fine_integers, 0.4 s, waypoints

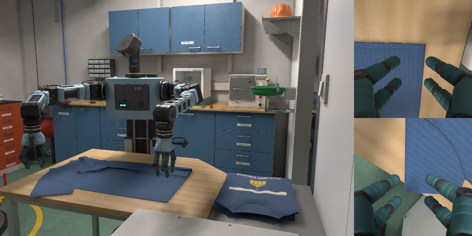R 600 -274 116, -1 0 -100, -42 91 0, 35, tips 18 -26 131, 19 25 131, -19 25 131, -19 -25 131. L 617 267 116, -1 0 -100, 98 -18 -1, 34, tips 19 25 131, 19 -25 131, -19 -25 131, -19 25 131. Base. Camera 1679 454 493, -98 -13 -16, -13 99 0
59955,-27428,11576,6813,-30613,-54,3479,1824,-2562,13121,1857,2537,13127,-1857,2520,13122,-1857,-2523,13100,61675,26738,11584,-24074,-20133,143,3430,1858,2505,13057,1857,-2545,13108,-1857,-2519,13110,-1857,2516,13118,0,0,0

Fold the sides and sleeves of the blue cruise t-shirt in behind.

60348,-27322,11077,6336,-30761,4,3517,1824,-2581,13125,1857,2581,13141,-1857,2589,13134,-1857,-2547,13125,62195,26054,11150,-24162,-20099,53,3446,1858,2548,13048,1857,-2539,13139,-1857,-2532,13141,-1857,2551,13125,-10,4,2
